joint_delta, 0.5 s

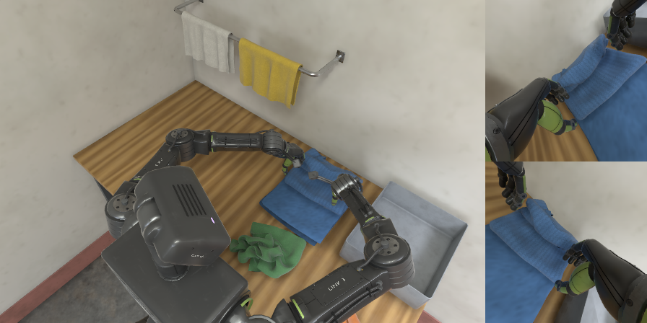R joints 103 23 -122 79 74 -39 57, 633 -101 943, 1 1 -100, 98 22 1, 47, tips 15 16 125, 21 78 125, 4 78 125, -13 78 122, -27 80 109. L joints 79 27 -82 79 54 -64 47, 630 94 945, 0 -1 -100, -98 18 0, 47, tips 15 -16 125, 21 -78 126, 4 -78 125, -13 -78 121, -28 -80 109. Torso joints 433. Base. Camera -90 -290 1924, 48 43 -76, 66 -75 0

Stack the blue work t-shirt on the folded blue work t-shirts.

R466500482501376545605501t500500500i500500500m500500500r500499500l500499500 L461500489502421553544501t500499500i500500500m500500500r500500500l500501500 B500500500
